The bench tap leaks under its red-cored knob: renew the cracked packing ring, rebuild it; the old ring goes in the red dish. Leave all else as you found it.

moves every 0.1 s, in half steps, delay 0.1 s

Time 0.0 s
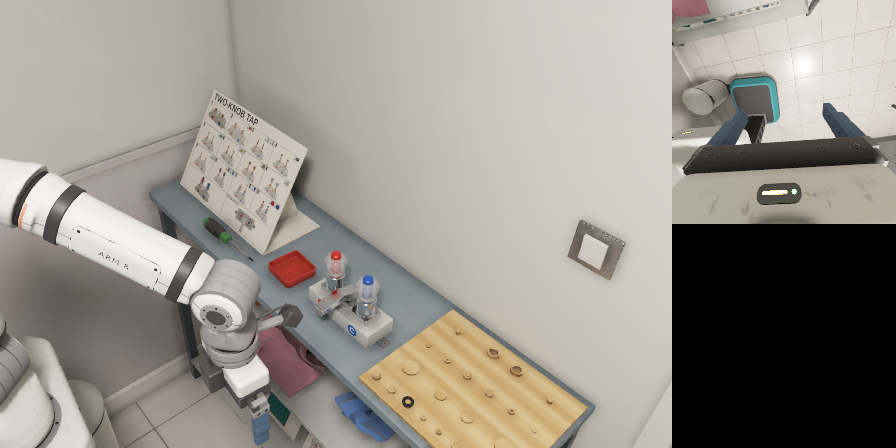C538 R470688381501600500557499418110e384598399

hold
B502500500
B508500502
B515500504
B523500506
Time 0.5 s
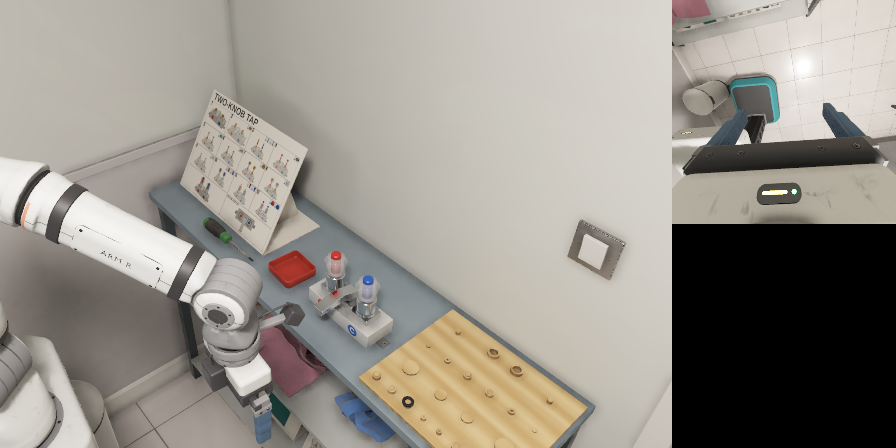C538 R471688382501600500557499418110e385598400

B531500510
B538501513
B543501516
B548501517
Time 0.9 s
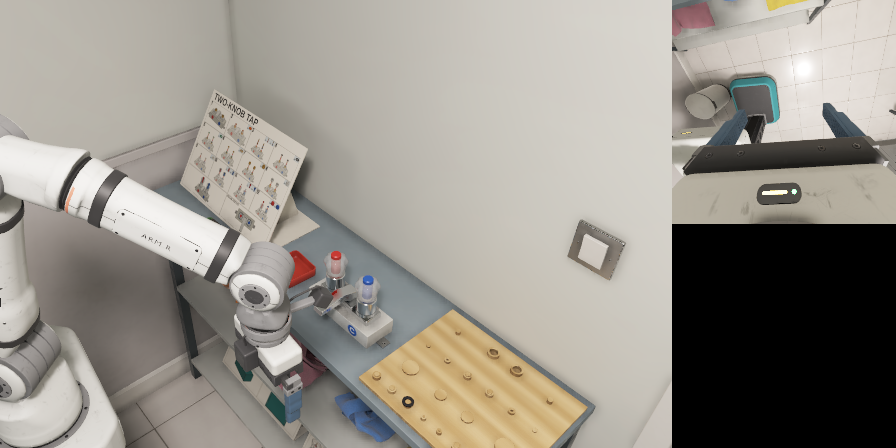C538 R482688392501600500558499419110e394598407

B552501518
B555501518
B557501519
R500500500 B557502520
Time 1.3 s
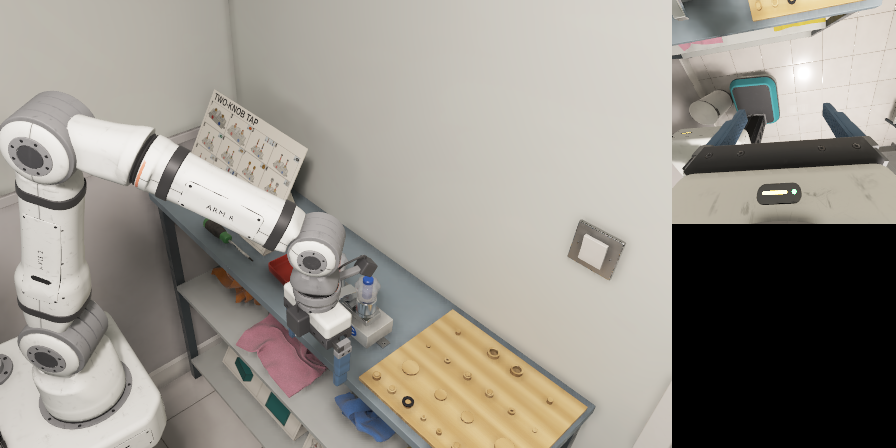C538 R499688408501600500561499421110e410598421

B556502520
B553502518
B549503515
B544503513
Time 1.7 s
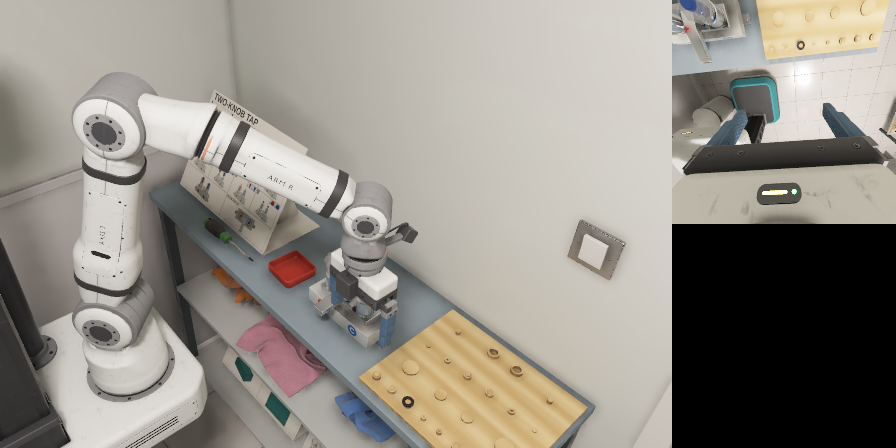C538 R517688428501600500564499423110e428598436

B539503509
B532503505
B524503501
B516504498
